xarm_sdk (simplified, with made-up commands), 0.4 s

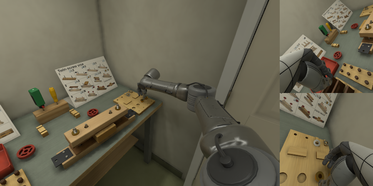R 760 -616 873, 0 0 -100, 96 -29 0, 39, tips 14 23 134, 26 78 135, 7 79 135, -11 43 71. L 573 239 1053, 0 0 -100, -94 34 0, 0, tips 18 -45 134, 26 -55 135, 6 -53 135, -11 -45 65. Base. Head -40 31. Camera 124 -59 1419, 65 -55 -52, -64 -76 0
right.set_servo_cartesian([759.8, -615.8, 873.5, 179.8, -0.2, 72.9])
right.set_gripper_position(316)
right.move_thumb(14.1, 23.4, 133.7)
right.move_index(26.1, 77.7, 135.2)
right.move_middle(6.6, 78.6, 134.8)
right.move_ring(-10.6, 43.2, 71.4)
left.set_servo_cartesian([573.3, 239.2, 1052.9, 179.9, 0.0, -110.0])
left.set_gripper_position(0)
left.move_thumb(17.6, -44.8, 133.6)
left.move_index(25.7, -55.2, 135.3)
left.move_middle(6.2, -53.1, 134.8)
left.move_ring(-11.0, -44.8, 65.3)
base.move(0.0, 0.0, 0.0)
head.move(-40.1, 31.4)

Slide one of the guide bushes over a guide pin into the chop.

right.set_servo_cartesian([759.4, -618.1, 843.9, 180.0, -0.1, 72.9])
right.set_gripper_position(317)
right.move_thumb(14.4, 23.1, 133.8)
right.move_ring(-10.6, 43.2, 71.5)
left.set_servo_cartesian([573.2, 239.2, 1052.9, 179.9, 0.0, -110.0])
left.move_thumb(18.0, -47.7, 132.6)
left.move_index(25.1, -53.4, 134.4)
left.move_middle(6.1, -53.2, 134.3)
left.move_ring(-11.0, -45.1, 65.3)
base.move(0.1, -0.2, 0.0)
head.move(-40.2, 31.4)
